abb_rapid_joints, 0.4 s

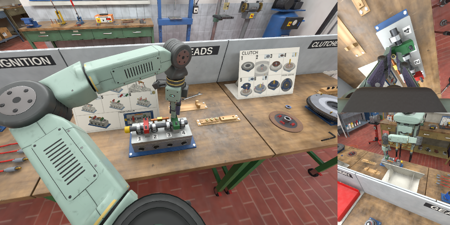R joints -47 110 75 115 66 94 -136, 626 -106 157, 1 0 -100, -90 43 0, 12. Torso joints 610. Base. Head -10 44. Camera 237 -14 544, 71 -12 -69, -17 -98 0
MoveAbsJ [-47.0,109.9,75.0,114.7,65.9,94.4,-135.7], vmax, fine, tool0;
g_MoveTo 11.9;
Set_torso [610.4];
Set_base [0.0,0.0,0.0];
Set_head [-10.0,44.0];

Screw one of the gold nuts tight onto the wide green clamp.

MoveAbsJ [-45.2,104.2,71.8,114.4,69.5,99.9,-81.6], vmax, fine, tool0;
g_MoveTo 0.0;
Set_base [0.1,0.0,0.0];
Set_head [-9.9,44.0];
